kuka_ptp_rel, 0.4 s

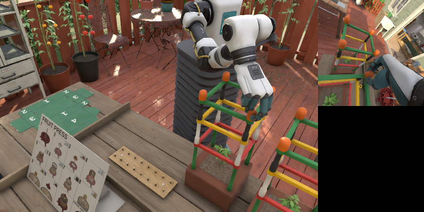R joints 71 18 65 11 -99 -3, 647 -391 470, 0 0 -100, 99 -11 0, 16, tips 15 32 124, 23 63 125, 6 63 125, -10 42 56, -22 41 51. Torso joints 399. Base. Camera 991 -854 869, -72 36 -59, 45 89 0

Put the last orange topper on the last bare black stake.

GRIP(18.6)
SET_thumb({thumb_x -2.1, thumb_y -18.2, thumb_z 5.8})
SET_index({index_x 0.5, index_y 10.1, index_z 2.5})
SET_middle({middle_x 0.6, middle_y 10.0, middle_z 2.7})
SET_ring({ring_x 0.3, ring_y -0.9, ring_z 0.5})
